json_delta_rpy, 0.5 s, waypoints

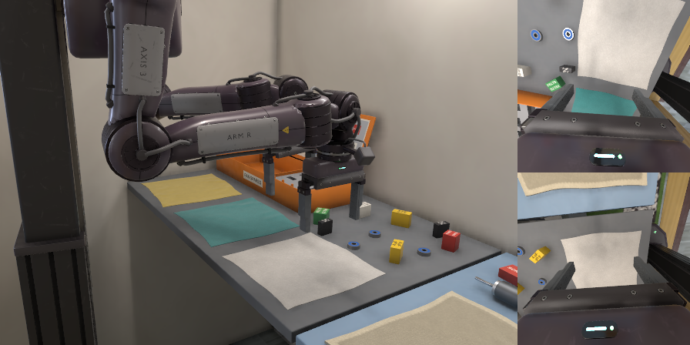R 387 -171 943, 0 0 -100, -98 -19 0, 110. L 388 20 954, 3 -1 -100, -95 -32 -2, 110. Base. Camera -25 -894 1278, 33 90 -29, 94 -34 1

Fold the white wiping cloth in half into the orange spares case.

{"right": {"position": {"x": 0.1, "y": 0.3, "z": 0.0}, "rotation": {"roll": -0.1, "pitch": 0.0, "yaw": 0.0}}, "left": {"position": {"x": -33.6, "y": -21.2, "z": -11.2}, "rotation": {"roll": 0.8, "pitch": 1.5, "yaw": -7.6}}, "base": {"forward": 0.0, "left": 0.1, "turn_left": 0.0}}
